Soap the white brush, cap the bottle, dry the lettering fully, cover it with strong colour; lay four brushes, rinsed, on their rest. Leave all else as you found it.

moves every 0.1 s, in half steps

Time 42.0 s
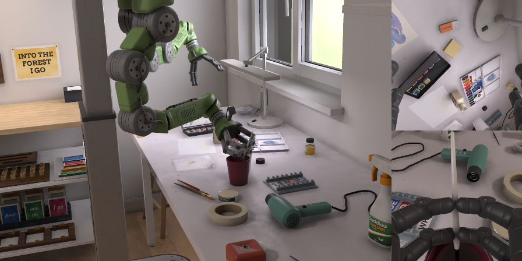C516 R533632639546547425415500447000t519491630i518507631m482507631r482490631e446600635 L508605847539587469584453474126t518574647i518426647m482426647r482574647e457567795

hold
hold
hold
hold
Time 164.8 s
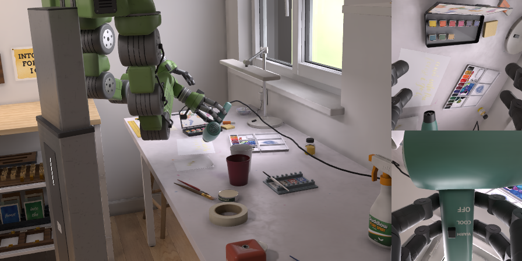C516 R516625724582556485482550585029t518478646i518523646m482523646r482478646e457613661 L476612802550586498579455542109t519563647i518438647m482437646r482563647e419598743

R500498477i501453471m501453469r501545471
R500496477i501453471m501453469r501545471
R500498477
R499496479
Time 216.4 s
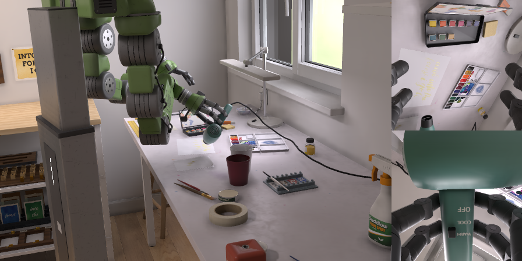C516 R516626717582556485482550585029t518478646i518523646m482523646r482478646e457616655 L476612802550586498579455542109t519563647i518438647m482437646r482563647e419598743

R500496480
R500496483
R499498484
R499498487
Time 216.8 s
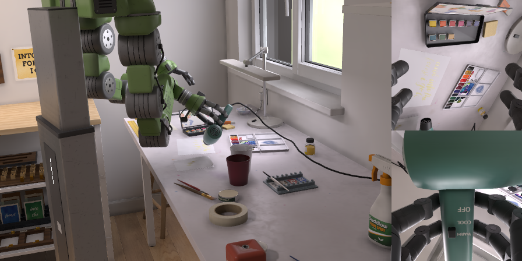C516 R516625714582556485482550585029t518478646i518523646m482523646r482478646e457617652 L476612802550586498579455542109t519563647i518438647m482437646r482563647e419598743

R499498490
R499498493
hold
hold
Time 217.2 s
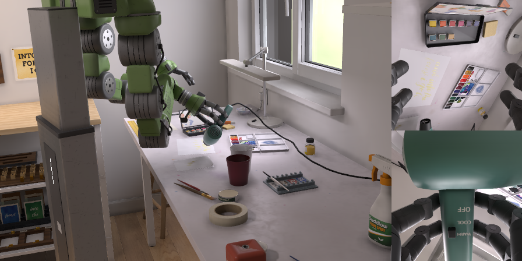C516 R516625713582556485482550585029t518478646i518523646m482523646r482478646e457617651 L476612802550586498579455542109t519563647i518438647m482437646r482563647e419598743

hold
R499498501
R497498506
R497496508
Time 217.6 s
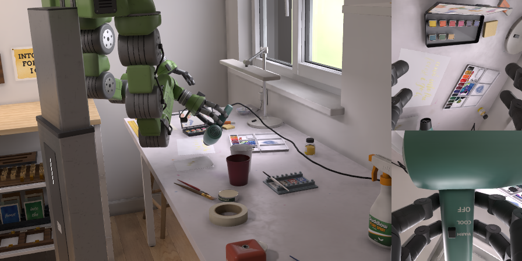C516 R516625714582556485482550585029t518478646i518523646m482523646r482478646e457617651 L476612802550586498579455542109t519563647i518438647m482437646r482563647e419598743

R499496510
R499498513
R497498514
R497496514
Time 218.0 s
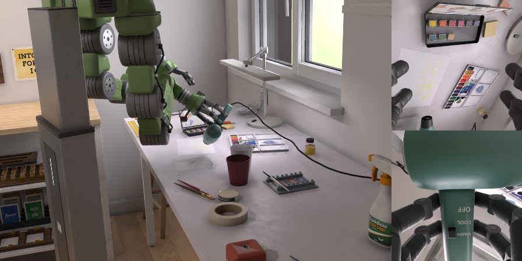C516 R516626718582556484482550585029t518478646i518523646m482523646r482478646e457616654 L476612802550586498579455542109t519563647i518438647m482437646r482563647e419598743

R499496516
R497496517
R497498517
R499498518
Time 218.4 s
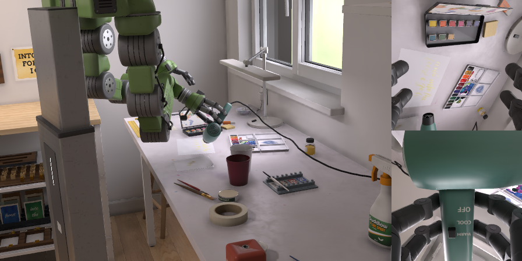C516 R516626722582556484482550585029t518478646i518523646m482523646r482478646e457614658 L476612802550586498579455542109t519563647i518438647m482437646r482563647e419598743

R499496518
R497496517
R497498517
R497498517
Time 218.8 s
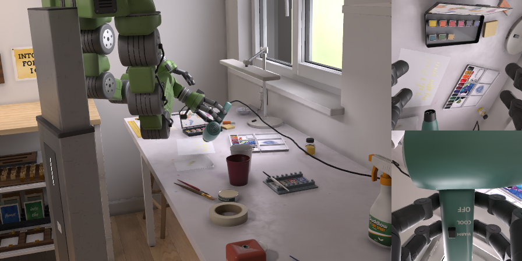C516 R516625726582555484482550585029t518478646i518523646m482523646r482478646e458613662 L476612802550586498579455542109t519563647i518438647m482437646r482563647e419598743

R497496514
R497496511
R499498510
R497498508
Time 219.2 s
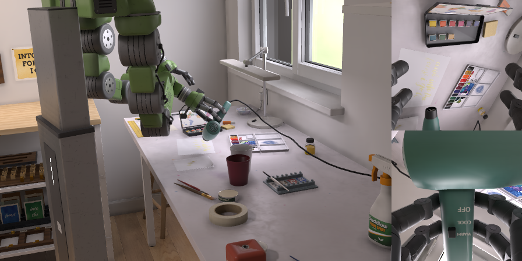C516 R516626729582556484482550585029t518478646i518523646m482523646r482478646e458611665 L476612802550586498579455542109t519563647i518438647m482437646r482563647e419598743

R497496506
R497496503
R499496501
hold
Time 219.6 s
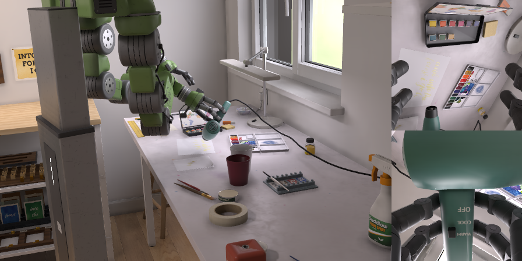C516 R515625731582556485482550585029t518478646i518523646m482523646r482478646e458611666 L476612802550586498579455542109t519563647i518438647m482437646r482563647e419598743

hold
hold
R499498496
hold
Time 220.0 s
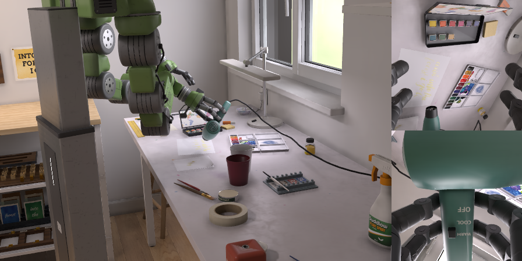C516 R515626730582556485482550585029t518478646i518523646m482523646r482478646e458611666 L476612802550586498579455542109t519563647i518438647m482437646r482563647e419598743

R499496493
R499496490
R500496486
R499498484
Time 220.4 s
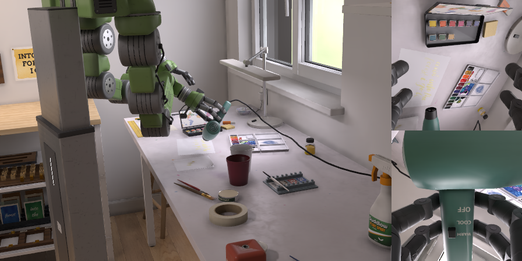C516 R516625728582556485482550585029t518478646i518523646m482523646r482478646e458612664 L476612802550586498579455542109t519563647i518438647m482437646r482563647e419598743

R500498483
R500496483
R500496480
R499498479
